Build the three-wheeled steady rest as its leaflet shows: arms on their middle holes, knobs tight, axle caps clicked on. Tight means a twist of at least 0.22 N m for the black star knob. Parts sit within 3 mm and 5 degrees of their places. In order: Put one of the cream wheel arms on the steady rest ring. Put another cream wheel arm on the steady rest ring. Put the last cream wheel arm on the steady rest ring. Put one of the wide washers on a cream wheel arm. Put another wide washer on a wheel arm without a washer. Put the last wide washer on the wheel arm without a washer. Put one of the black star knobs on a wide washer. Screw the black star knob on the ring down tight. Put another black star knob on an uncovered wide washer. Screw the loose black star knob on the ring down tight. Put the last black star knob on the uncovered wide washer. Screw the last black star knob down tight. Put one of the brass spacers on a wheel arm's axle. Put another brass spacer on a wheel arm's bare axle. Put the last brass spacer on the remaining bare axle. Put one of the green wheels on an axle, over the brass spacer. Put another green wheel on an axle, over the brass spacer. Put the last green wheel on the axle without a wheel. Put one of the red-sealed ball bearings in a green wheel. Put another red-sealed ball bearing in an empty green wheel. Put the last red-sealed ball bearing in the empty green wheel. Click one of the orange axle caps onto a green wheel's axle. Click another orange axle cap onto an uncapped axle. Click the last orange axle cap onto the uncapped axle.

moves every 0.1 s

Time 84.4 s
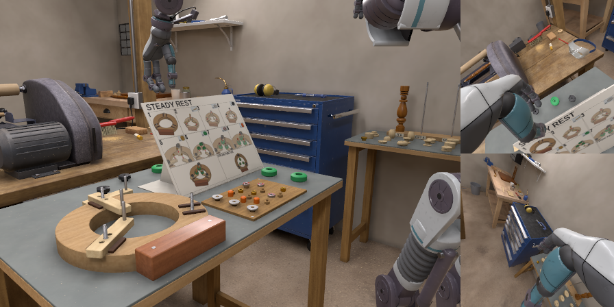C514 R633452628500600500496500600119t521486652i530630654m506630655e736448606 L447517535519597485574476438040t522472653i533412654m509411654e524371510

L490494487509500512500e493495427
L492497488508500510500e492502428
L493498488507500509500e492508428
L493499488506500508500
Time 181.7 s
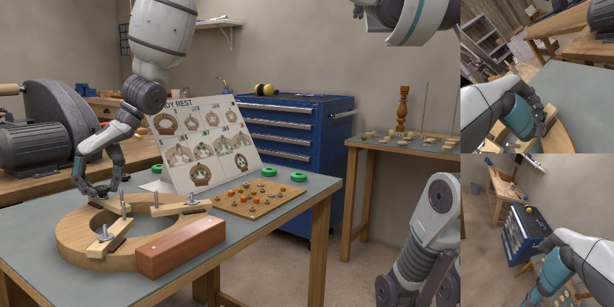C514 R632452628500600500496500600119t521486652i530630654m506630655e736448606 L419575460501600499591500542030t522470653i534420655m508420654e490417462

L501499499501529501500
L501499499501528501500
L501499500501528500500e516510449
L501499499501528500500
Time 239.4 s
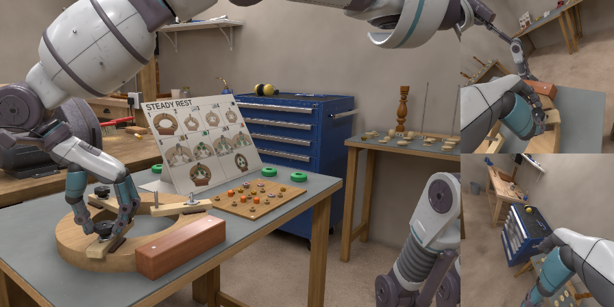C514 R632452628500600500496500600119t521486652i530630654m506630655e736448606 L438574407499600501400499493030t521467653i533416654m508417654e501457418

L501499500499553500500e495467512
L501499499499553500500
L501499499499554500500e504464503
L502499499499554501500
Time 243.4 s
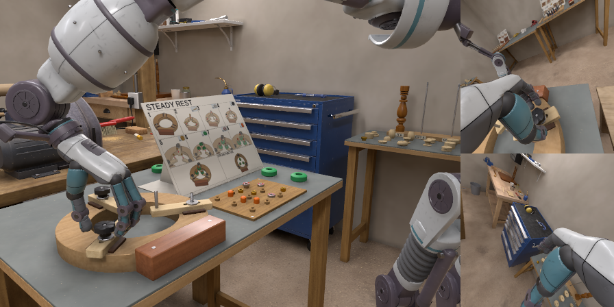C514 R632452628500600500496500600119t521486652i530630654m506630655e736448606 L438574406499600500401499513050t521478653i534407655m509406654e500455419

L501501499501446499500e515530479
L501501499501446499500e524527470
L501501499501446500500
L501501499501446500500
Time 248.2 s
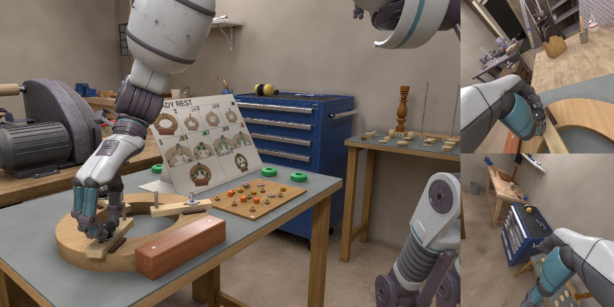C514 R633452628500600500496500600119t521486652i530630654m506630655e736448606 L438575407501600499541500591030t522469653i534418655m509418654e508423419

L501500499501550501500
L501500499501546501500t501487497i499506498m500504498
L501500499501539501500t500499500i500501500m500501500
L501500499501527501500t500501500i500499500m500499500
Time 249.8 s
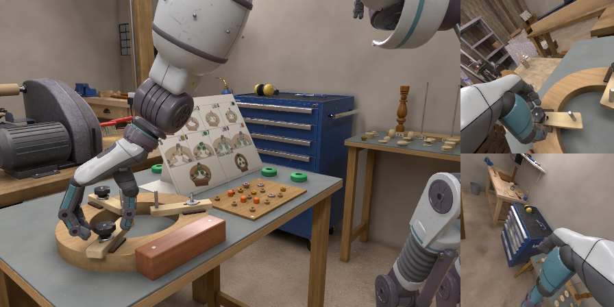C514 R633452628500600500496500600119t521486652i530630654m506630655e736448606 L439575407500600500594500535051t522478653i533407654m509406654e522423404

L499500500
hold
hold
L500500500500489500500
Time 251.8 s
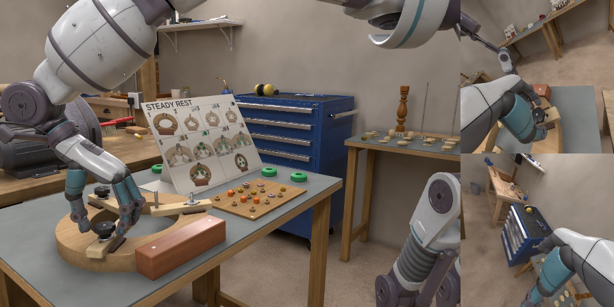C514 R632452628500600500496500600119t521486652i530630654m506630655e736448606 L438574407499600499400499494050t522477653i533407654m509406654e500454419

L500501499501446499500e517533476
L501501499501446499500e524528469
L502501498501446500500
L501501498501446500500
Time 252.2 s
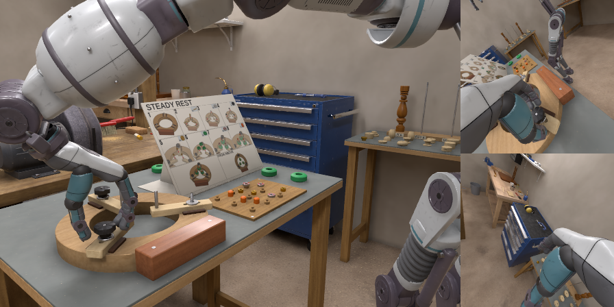C514 R632452628500600500496500600119t521486652i530630654m506630655e736448606 L438575406500600498434499425050t522477653i533407654m509406654e508464408

L501500500502446501500
L501499501502446501500
L501499499501446501500e541476466
L501498499501445501500
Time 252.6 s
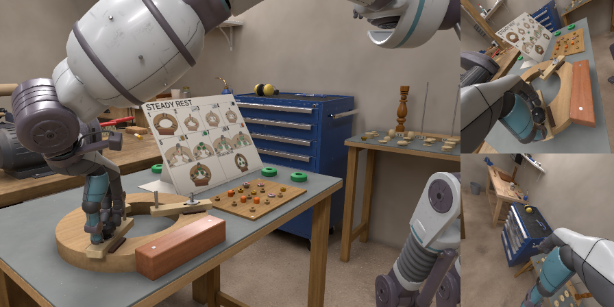C514 R633452628500600500496500600119t521486652i530630654m506630655e736448606 L438575407501600498506498400050t522477653i533407654m509406654e522458394

L501498500502445501500e536465477
L500498501502446502500e524457489
L500499501501448502500e512453500
L501500500501452501500t500497500i500502500m500502501e506460505
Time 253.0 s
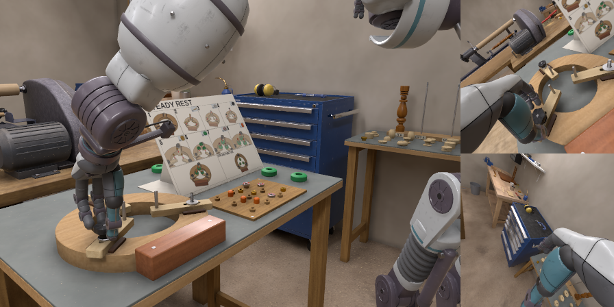C514 R633452628500600500496500600119t521486652i530630654m506630655e736448606 L438575407501600500574499433050t522477653i533407654m509406654e531441390

L502500499500462501500t500495500i500505500m500504501e504473504
L501500499500471501500m500504500e504483502
L502501499500482501500t500496500i500504500m500505500
Lt500496500i500504500m500506500e503498499
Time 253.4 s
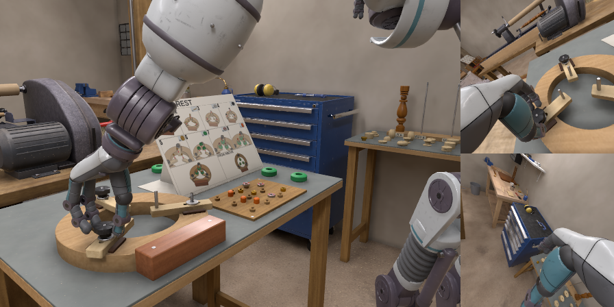C514 R633452628500600500496500600119t521486652i530630654m506630655e736448606 L438575407500600500593500463041t522473653i533412654m509410654e532432392

Lt500496500i500504500
Lt500496500i500504500m500505500
Lt500499500i500505500m500505500
Lt500501500i500499500m500505500
Lt500497499i500501500m500501499
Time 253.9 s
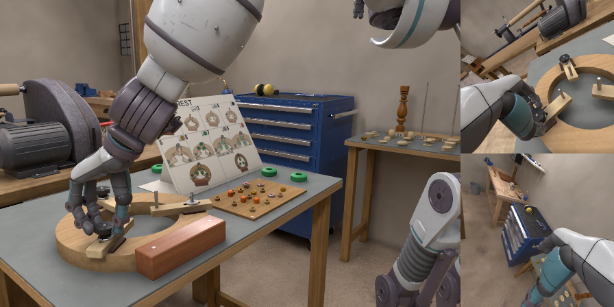C514 R633452628500600500496500600119t521486652i530630654m506630655e736448606 L438575407500600500593500463034t521471654i533415655m509418655e532432392

L500500500t501487497i500504499m500504498
L500500500500503500500t501481496i499508498m500506497
L500500500500515500500t501488498i499505499m500505498
L499499501500529500500t501487497i499506499m500506498
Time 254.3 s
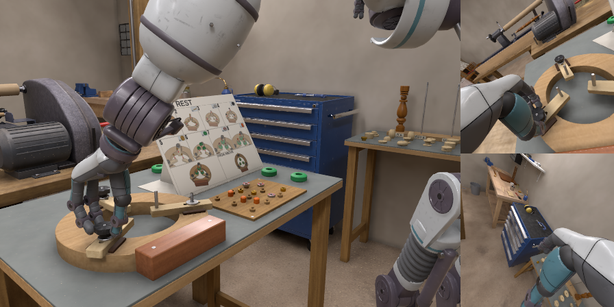C514 R633452628500600500496500600119t521486652i530630654m506630655e736448606 L439575407500600500587500450031t522468653i533416655m509417654e530432393

L498500501499542500500t501485496i499507498m500507497
L498500500500550500500t501482496i499508498m500508497
L499500500500553499500t501479495i499509498m500509497
L499500500500553499500t501477494i499510498m500509497
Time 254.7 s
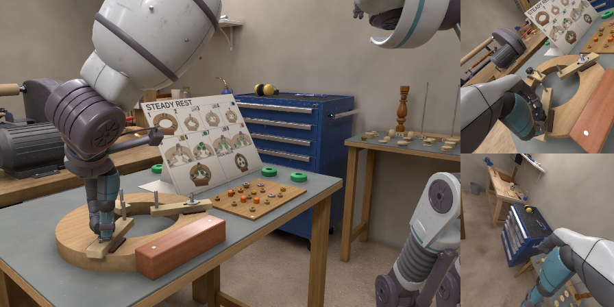C514 R633452628500600500496500600119t521486652i530630654m506630655e736448606 L438575406499600500533500405030t523468653i533416655m509418654e519439400

L499500501499553499500i499511497
L499500501499554499500t500478494m500510496
L500500501499554499500e472533525
L500500501499553499500e479530521
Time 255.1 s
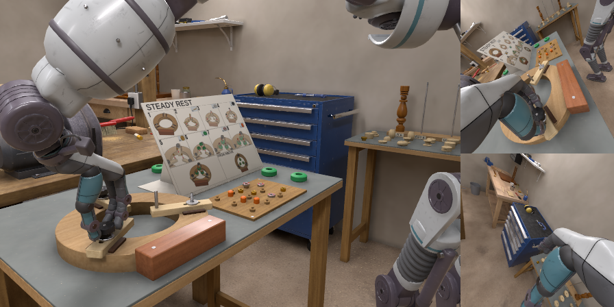C514 R632452628500600500496500600119t521486652i530630654m506630655e736448606 L438575407499600501457500410030t522468653i534417654m509418654e507452410

L500500501499552499500e486527516
L501500500499552499500e492524509
L500499500499552500500e493513508
L500499500498553500500e490495513
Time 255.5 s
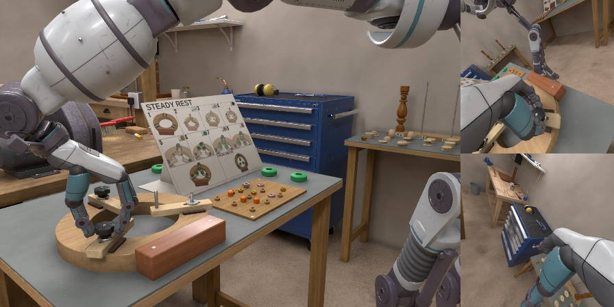C514 R632452628500600500496500600119t521486652i530630654m506630655e736448606 L438575407499600502406500465030t522468653i534417654m509418654e503461414

L500499500498553500500
L500499500498553500500
L500499500498553500500e495466512
L500499499499553500500
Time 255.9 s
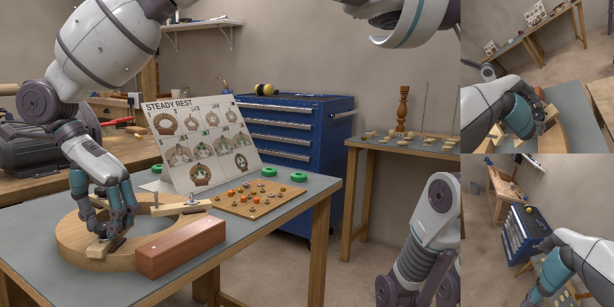C514 R632452628500600500496500600119t521486652i530630654m506630655e736448606 L438575407500600500405500532030t521468653i534417654m509417654e499451420

L500499499499553500500e504464504
L501499499499553501500
L501499499499553501500e510464498
L500499499499553501500t503477493i499509497
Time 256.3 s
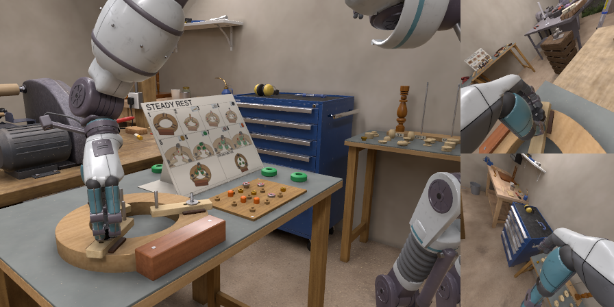C514 R633452628500600500496500600119t521486652i530630654m506630655e736448606 L438575407501600500465501594030t521468653i534417654m509418654e501436421

L500499499500552501500e514469495
L500499499500552501500e516472492
L500499498500552501500e518476489
L499499498500552502500
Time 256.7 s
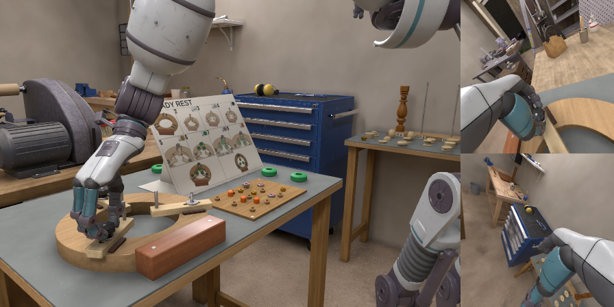C514 R633452628500600500496500600119t521486652i530630654m506630655e736448606 L438575407501600499541500591030t522468653i534417654m509418654e507425419

L500499499501551501500
L500499499501548501500t502481495i498507498m499508497
L500499499501542501500t500493499i499503500m500503499
L500499499501534501500t500501500i500501500m501500500
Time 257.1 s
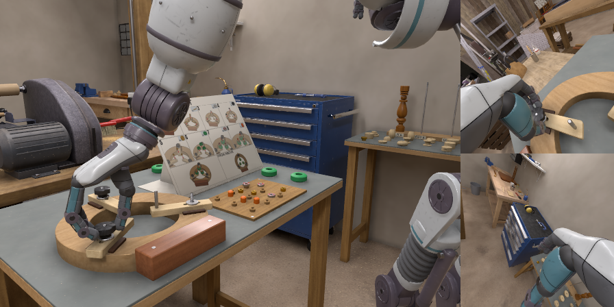C514 R632452628500600500496500600119t521486652i530630654m506630655e736448606 L439575407501600498589500546031t522468653i534416654m509417654e517421410

L500499499501520501500i501500500m501500500
L499500500t499501500m500500499
Lt499501500i500500499m500500499
L499500501t499503500i499498500m500498500
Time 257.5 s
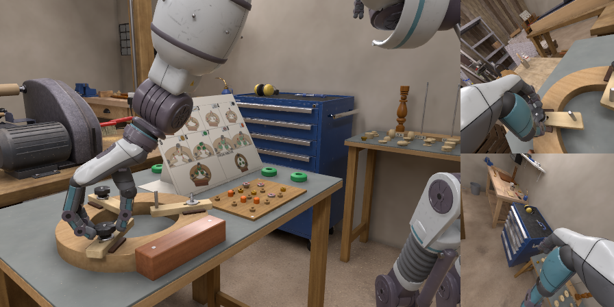C514 R633452628500600500496500600119t521486652i530630654m506630655e736448606 L439575407501600499594500535034t521470653i535415654m509416654e521423404

Lt500507500i499493500m500492500
Lt500508500i499491500m500489500
Lt500505500i500494500
Lm500497500
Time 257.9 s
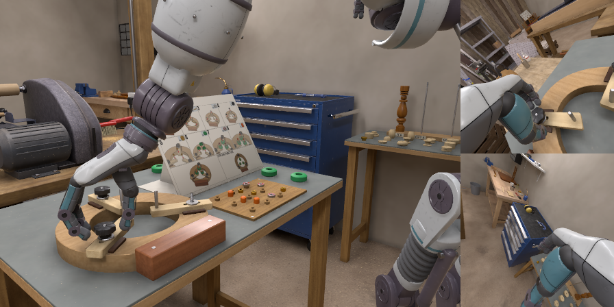C514 R633452628500600500496500600119t521486652i530630654m506630655e736448606 L439575407500600499593500536051t521477653i534407654m509405654e522423404

L499500500501499500500
L499500500501490500500
L499500500500479500500
L500500501500467500500
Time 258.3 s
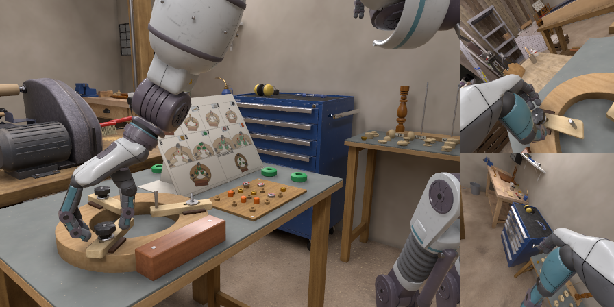C514 R633451628500600501496499600119t521486652i530630654m506630655e736448606 L438575407500600501587500549051t521478653i534407654m509406654e518422407

L500500501500458500500e467494539
L500500500499454500500e473502530
L500500500499453499500e483514513
L501501499500452498500e486520507
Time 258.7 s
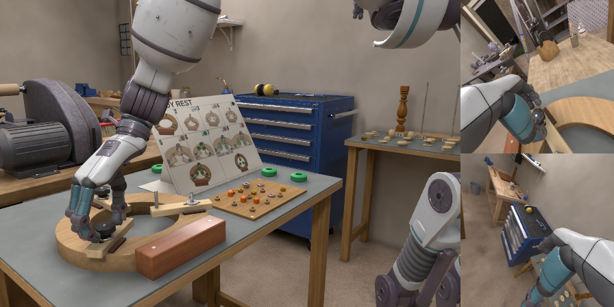C514 R632452628500600500496500600119t521486652i530630654m506630655e736448606 L438575407499600501533500594051t521478653i534407654m509406654e509423418

L501501500500449498500e484524509
L500501500500447498500
L499501502500446498500e484531508
L499500502500446498500
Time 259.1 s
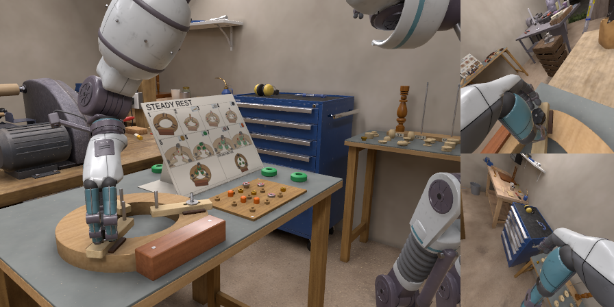C514 R632452628500600500496500600119t521486652i530630654m506630655e736448606 L438575407499600501458499591050t521478653i534407654m509406654e503433420

L500500501500446498500e488536503
L500500500500446499500
L500500499500446499500e495538498
L500500499501446498500
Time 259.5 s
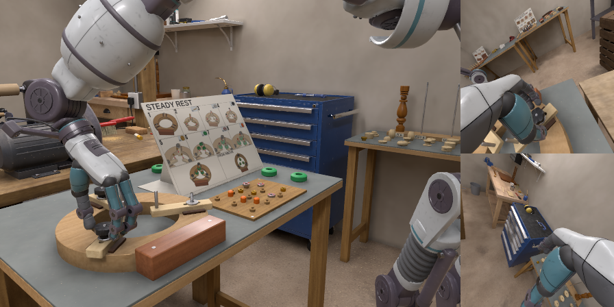C514 R633452628500600500496500600119t521486652i530630654m506630655e736448606 L438575406499600500406499534050t521478653i534407654m509406654e499448421

L500500500501446499500
L500500500501447499500
L500500499501447499500e516532477
L501501499501446500500e525529467
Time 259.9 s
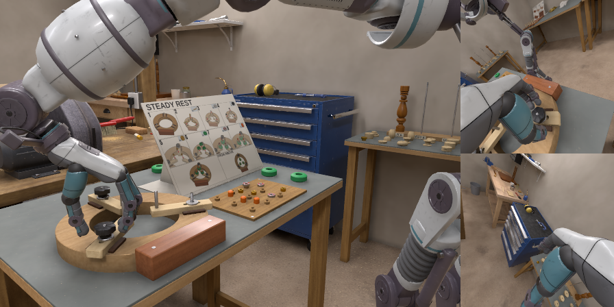C514 R632452628500600500496500600119t521486652i530630654m506630655e736448606 L437575407500600499409499458050t521478653i534407654m509406654e502461415

L502502498501445500500
L502501498501446500500
L501500500502446500500
L500499500502446500500
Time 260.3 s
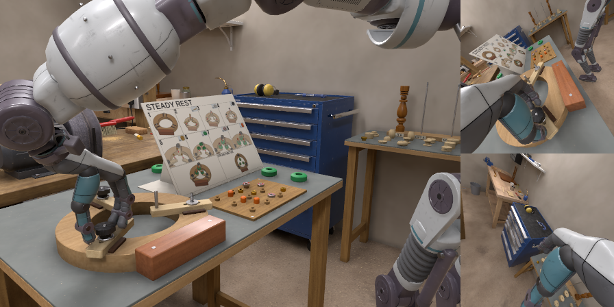C514 R633452628500600500496500600119t521486652i530630654m506630655e736448606 L438575407500600499457499410050t521478653i534407654m509406654e514464402

L501499500501446501500
L501499499501446501500
L501498500502445501500e536465476
L500498501502446502500e523454489
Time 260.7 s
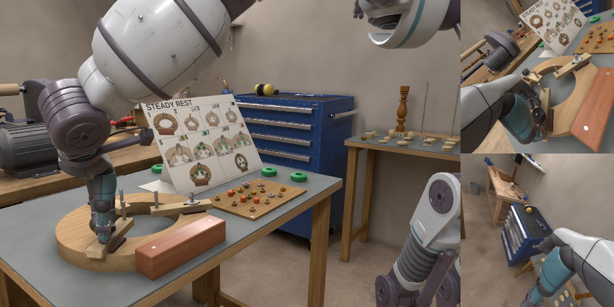C514 R633451628500600500496500600119t521486652i530630654m506630655e736448606 L438575407501600500542499409050t521478653i534407654m509406654e529452390

L500498501501447502500e512450500
L501500500500451501500t500497500i500501500m500502500e506458505
L502501499500461501500t500494500i500504500m500504500e505472504
L502501499500470501500e504483502
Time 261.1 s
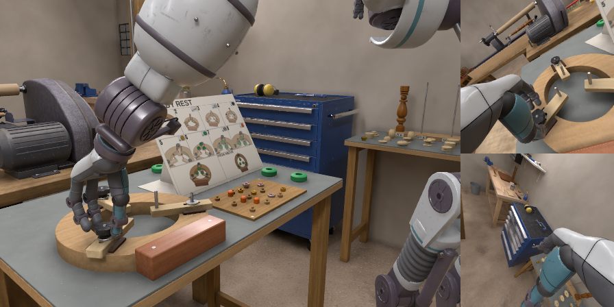C514 R633452628500600500496500600119t521486652i530630654m506630655e736448606 L438575407500600500588500453045t521474653i534409654m509409654e531435392

L502501498500481501500t500496500i500504500m500504500
L501500499500492500500t500502500i500503500m500504500e503497499
L500500500500498500500i500504500m500504500
L500500500m500504500
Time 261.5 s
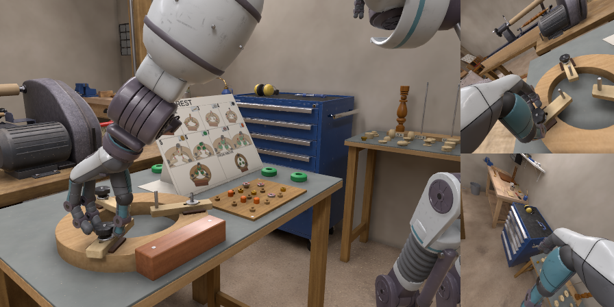C514 R633452628500600500496500600119t521486652i530630654m506630655e736448606 L438575407500600500593500464041t521474653i534413654m509413654e532432392

Li500503500m500504500
Li500503500m500504500
Li500503500m500504500
Li500503500m500499500
Li500500501
L501501499t501493499i499501500m500503499e499499501
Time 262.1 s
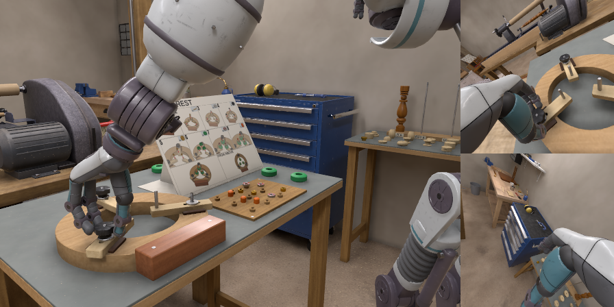C514 R633452628500600500496500600119t521486652i530630654m506630655e736448606 L438575407500600500593500464039t521475653i534417654m509415654e532432392

Lt502485498i499505499m499507498e499499501
Lt502477495i499510497m499511497
L501500499t502479495i499510497m499511496
Lt502479495i498512497m500513496
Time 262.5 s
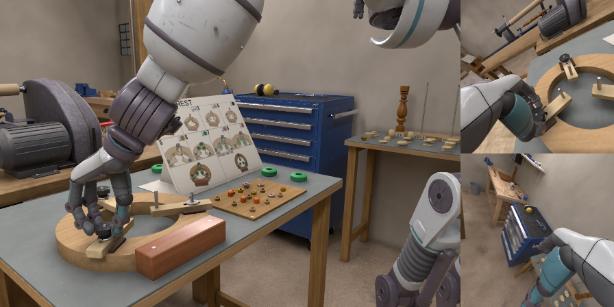C514 R632452628500600500496500600119t521486652i530630654m506630655e736448606 L439575407500600500593500464031t522469652i534417654m509417654e532432392

L501500500500503500500i498512497
L500500500500515500500t501480495
L500500500500529500500
L500500500500543500500
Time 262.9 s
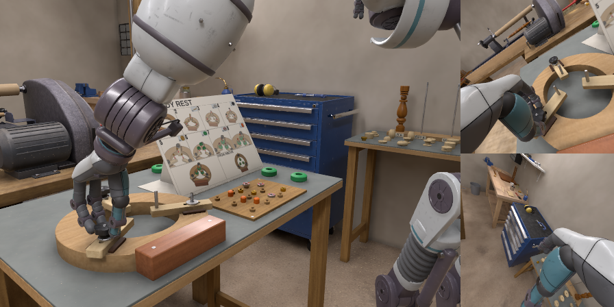C514 R633452628500600500496500600119t521486652i530630654m506630655e736448606 L438575407500600500579500439031t522469653i534418654m509417654e528433394

L500500499500552500500
L500500499499555500500
L500501499499556499500
L500501499499556499500
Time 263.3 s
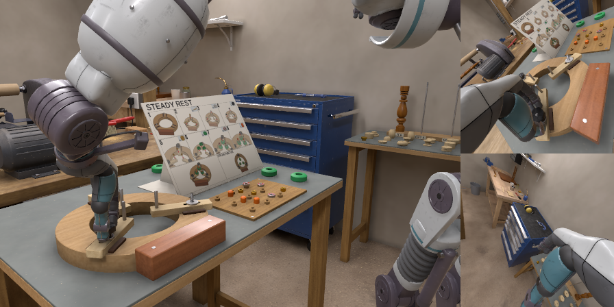C514 R633452628500600500496500600119t521486652i530630654m506630655e736448606 L438575407499600500511500401031t522469653i534418654m509418654e516443402

L500500500499556499500
L500500500499556499500e470533528
L500501499499557499500e473530528
L500500499498557499500
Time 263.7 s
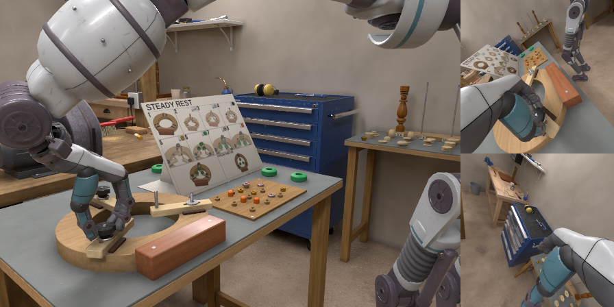C514 R632452628500600500496500600119t521486652i530630654m506630655e736448606 L438575407499600502435500424031t521469653i534418654m509417654e504456413

L500500499498556499500
L499500500498556499500
L499499500498556500500e483481529
L500499500498556500500
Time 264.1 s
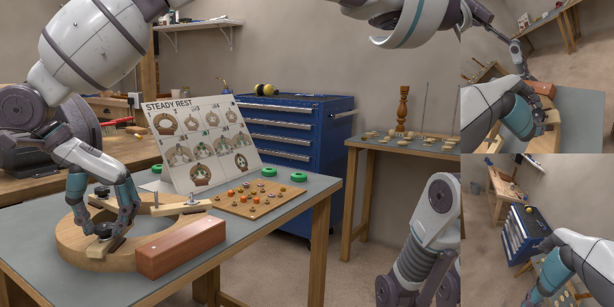C514 R632452628500600500496500600119t521486652i530630654m506630655e736448606 L438575406499600501401500485031t521469653i534418654m509417654e496453426

L500499499498556500500
L500499499498556500500e496463517
L500500500498556501500
L500500500499556501500e505462507
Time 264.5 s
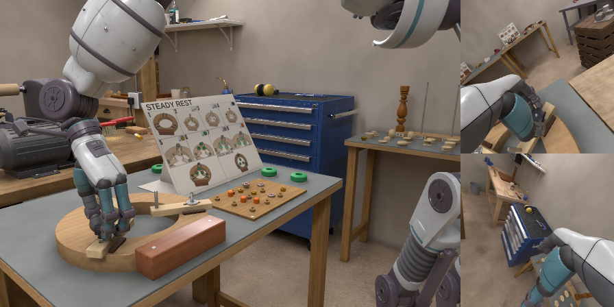C514 R632452628500600500496500600119t521486652i530630654m506630655e736448606 L438575406500600500422500563031t521469653i534419654m509418654e494438433

L500500500499555501500
L500500500499555501500t503478495i499509498e508466505
L500499500499554501500
L500500500500550501500e507473506
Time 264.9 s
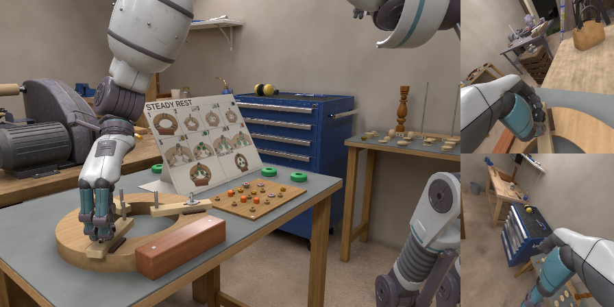C514 R633452628500600500496500600119t521486652i530630654m506630655e736448606 L438575407501600500502500600031t521470653i534419655m509418654e497424436

L500500500500545501500
L500500500500541501500
L500500500500537501500
L501500500500534501500e520496468
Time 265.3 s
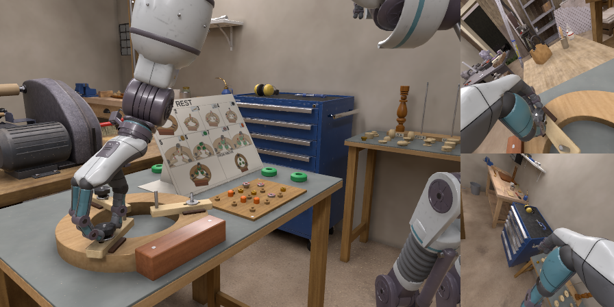C514 R632452628500600500496500600119t521486652i530630654m506630655e736448606 L439575407501600499552500585030t522469653i534418655m509418654e499417437

L501500500501534501500t501487497i499506498m499507497
L501500499501533501500t500498500i500501500m500502500
L501500499501528501500t500501500i500501500m500500499
L501500499501515501500t499501500i500501500m501500500
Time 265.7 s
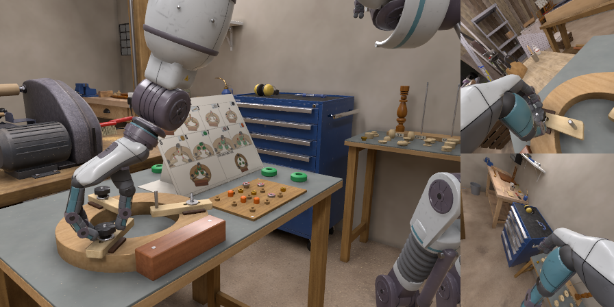C514 R633451628500600500496500600119t521486652i530630654m506630655e736448606 L439575407501600499585500552033t523470653i534416655m509416655e510418419

L500501500t499501499i500500499m500500499
Lt499502500m500499500
Lt500505500i499498499m500497499
Lt500507500i499492499m500491499
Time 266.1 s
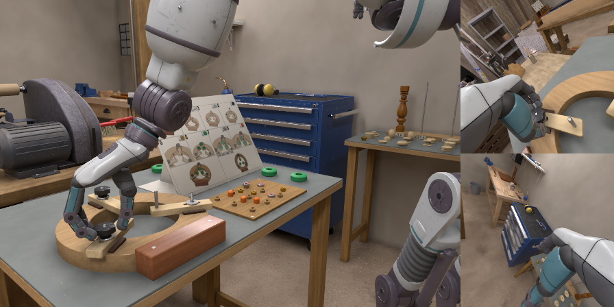C514 R632452628500600500496500600119t521486652i530630654m506630655e736448606 L439575407501600499587500549039t522473653i534414654m509414654e512418416

L500500499501495501500t500506500i499490499m500489499
L500500499501486501500t499503500i500493500m500493500
L499500500500477500500i500498501m500498501
L499500500499471500500i500501501m500501501
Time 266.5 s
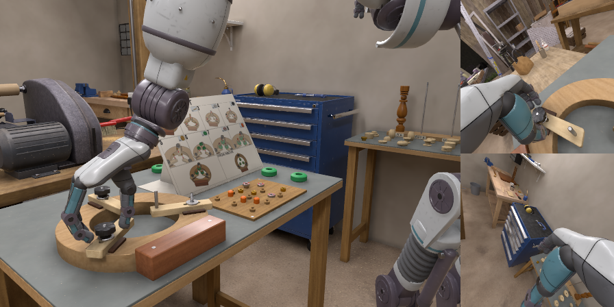C514 R633451627500600501496499600119t521486652i530630654m506630655e736448606 L439575407500600501577500563052t521478653i534405654m509405654e508417423

L499501501500468500500m500502500
L499501500500467500500e473501548
L499500499499466499500e484506526
L499500499499467499500e493510505
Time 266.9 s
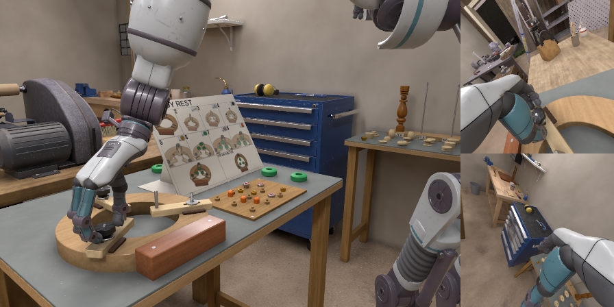C514 R632452629500600500496500600119t521486652i530630654m506630655e736448606 L439575407499600500534500594051t521478653i534407655m509407654e498418439

L500500499500465499500
L500500498500458499500e494518497
L500500500500452499500
L499501502501450499500e493528493
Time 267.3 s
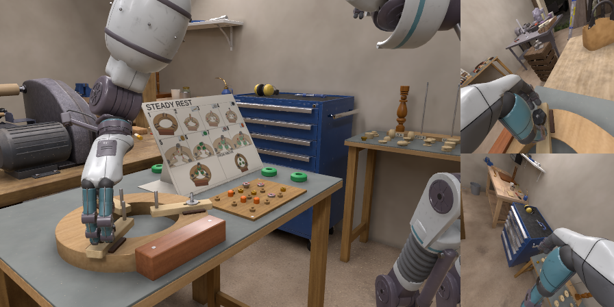C514 R633452628500600500496500600119t521486652i530630654m506630655e736449606 L439575406499600500474500596050t521478653i534407655m509407654e496424437

L499501501501450499500
L499500500501450498500e493534494
L500500499501449498500
L500500501501449499500
